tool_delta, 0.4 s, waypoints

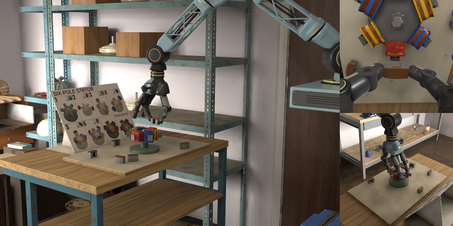R -63 385 2081, -5 100 4, -79 -6 61, 34, tips 0 -30 175, 30 95 176, 0 27 177, -30 95 176. Camera 1385, 0 17 98, 100 0 0

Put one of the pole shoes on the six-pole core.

R500499514501499500485t500519493i500500500m500472489r500500500
